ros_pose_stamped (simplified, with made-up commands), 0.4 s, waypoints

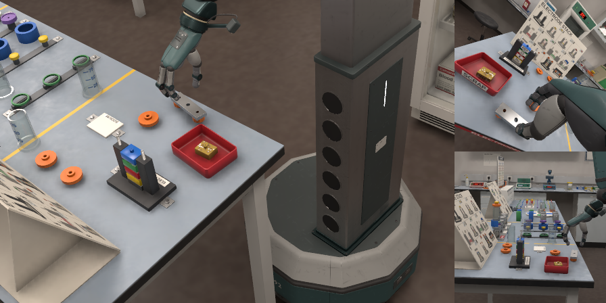R 88 421 932, -2 0 -100, 13 99 0, 42, tips 15 18 124, 21 75 125, 5 76 125. Base. Camera -862 1088 1826, 56 -45 -69, -70 -71 -10
pose: {position: {x: 0.0880, y: 0.4213, z: 0.9323}, orientation: {x: -0.066, y: -0.998, z: 0.000, w: 0.010}}
gripper: {position: 0.0418}
thumb: {thumb_x: 0.0151, thumb_y: 0.0184, thumb_z: 0.1245}
index: {index_x: 0.0214, index_y: 0.0749, index_z: 0.1252}
middle: {middle_x: 0.0045, middle_y: 0.0755, middle_z: 0.1253}
base: {forward: 0.0000, left: 0.0000, turn_left: 0.000}

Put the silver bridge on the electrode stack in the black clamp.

pose: {position: {x: 0.0878, y: 0.4214, z: 0.8875}, orientation: {x: -0.068, y: -0.998, z: -0.001, w: 0.012}}
gripper: {position: 0.0423}
thumb: {thumb_x: 0.0153, thumb_y: 0.0183, thumb_z: 0.1245}
index: {index_x: 0.0214, index_y: 0.0747, index_z: 0.1252}
middle: {middle_x: 0.0046, middle_y: 0.0763, middle_z: 0.1254}
base: {forward: -0.0001, left: 0.0000, turn_left: 0.000}
